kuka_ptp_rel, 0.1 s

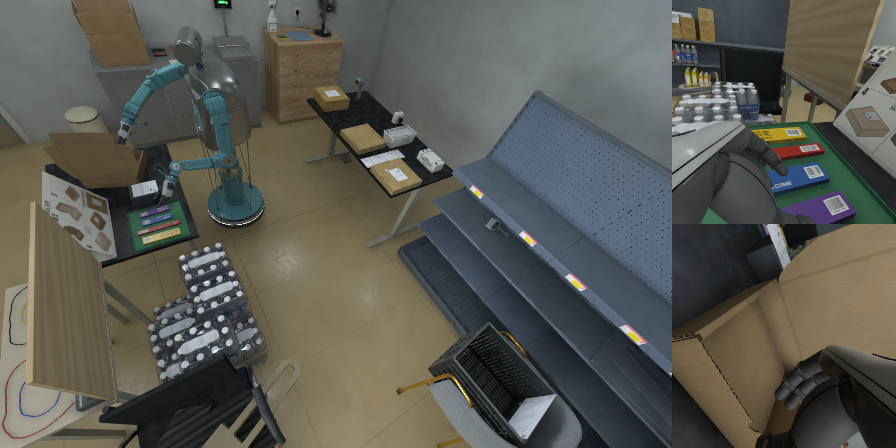R joints 60 38 -80 88 37 -30 -10, 583 -140 866, 51 -15 -85, 38 92 6, 40, tips 15 20 125, 21 75 125, 4 74 125. L joints 1 8 0 101 -36 -59 118, 491 380 830, 74 -2 -68, 0 -100 3, 32, tips 15 -15 125, 15 -79 125, 6 -43 75. Torso joints 350. Base. Camera 312 1677 2104, -42 -46 -78, -85 50 16

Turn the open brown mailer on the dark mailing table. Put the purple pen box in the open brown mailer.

R: PTP_REL {A1 0.12, A2 -0.19, A3 -0.27, A4 -0.29, A5 0.18, A6 0.20, A7 -0.79}
R: GRIP(39.8)
L: PTP_REL {A1 0.19, A2 0.11, A3 -0.22, A4 -0.22, A5 0.03, A6 -0.40, A7 0.10}
L: GRIP(32.3)
